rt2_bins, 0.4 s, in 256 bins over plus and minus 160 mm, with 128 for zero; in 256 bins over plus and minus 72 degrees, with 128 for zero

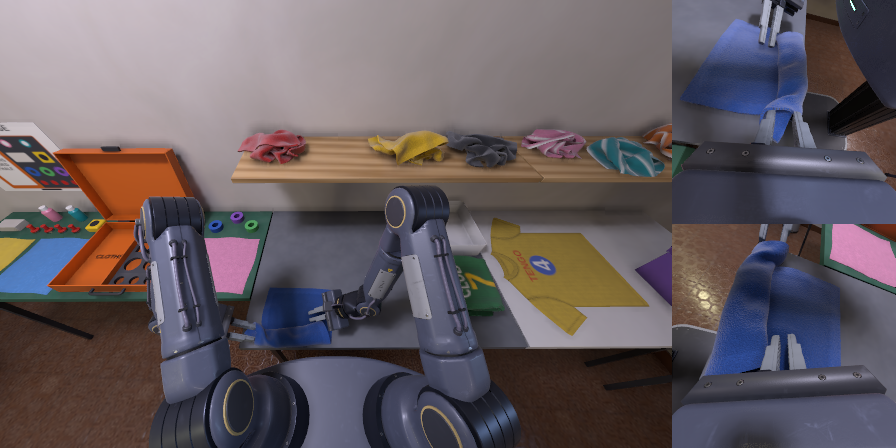R 320 75 22, 5 74 -67, 92 22 31, 11. L 262 263 36, 0 -79 -62, -99 -6 8, 25. Base. Head 0 48. Camera 52 2 771, 67 0 -74, 0 -100 0

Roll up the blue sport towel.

0 128 128 128 128 128 128 230 127 135 131 128 128 128 198 128 128 128 128 128
